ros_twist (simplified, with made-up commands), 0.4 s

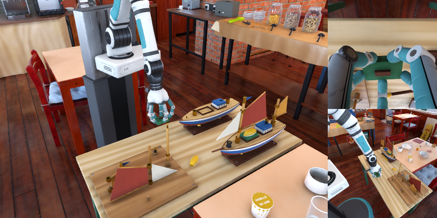R 448 -82 80, 16 -3 -99, 92 37 14, 50, tips 0 -27 146, 26 -10 144, 24 34 146, -17 24 146, -38 -12 146. Base. Camera 1147 -763 713, -60 61 -51, 72 70 -2

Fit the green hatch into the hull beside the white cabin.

twist: {linear: {x: 0.044, y: 0.202, z: 0.118}, angular: {x: 0.09, y: -0.20, z: -0.04}}
gripper: {position: 0.035}
thumb: {thumb_x: 0.000, thumb_y: 0.000, thumb_z: 0.000}
index: {index_x: 0.003, index_y: 0.001, index_z: 0.000}
middle: {middle_x: -0.003, middle_y: 0.001, middle_z: -0.002}
ring: {ring_x: 0.000, ring_y: -0.002, ring_z: -0.001}
little: {little_x: 0.000, little_y: 0.000, little_z: 0.000}
cmd_vel: {linear: {x: 0.000, y: 0.000}, angular: {z: 0.000}}
